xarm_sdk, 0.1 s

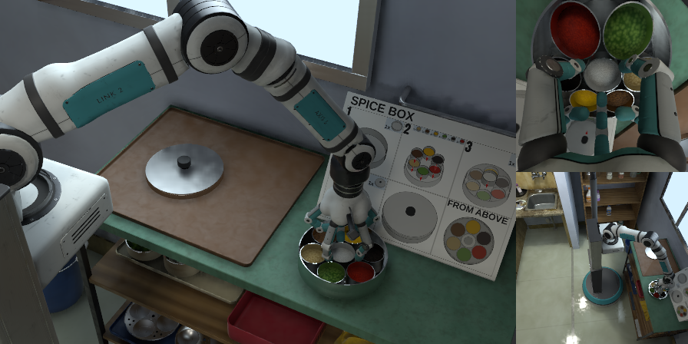R 494 -427 55, 0 0 -100, 46 89 0, 45, tips 0 -53 147, 49 -15 147, 16 22 108, -7 9 147, -26 -8 108. Base. Camera -487 -674 1101, 69 31 -65, 41 -91 0
arm.set_servo_cartesian([493.9, -426.6, 55.5, 180.0, 0.0, 152.4])
arm.set_gripper_position(240)
arm.move_thumb(0.0, -52.9, 147.1)
arm.move_index(49.3, -15.4, 147.4)
arm.move_middle(16.1, 22.0, 108.5)
arm.move_ring(-6.8, 8.6, 147.4)
arm.move_little(-25.7, -8.3, 108.3)
base.move(0.0, 0.0, 0.0)

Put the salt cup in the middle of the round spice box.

arm.set_servo_cartesian([493.9, -427.4, 65.1, 180.0, 0.0, 152.4])
arm.set_gripper_position(244)
arm.move_thumb(0.0, -53.0, 147.0)
arm.move_index(48.8, -14.8, 147.3)
arm.move_middle(16.1, 22.1, 108.4)
arm.move_ring(-6.8, 9.7, 147.8)
arm.move_little(-26.1, -8.4, 108.3)
base.move(0.1, -0.1, 0.0)
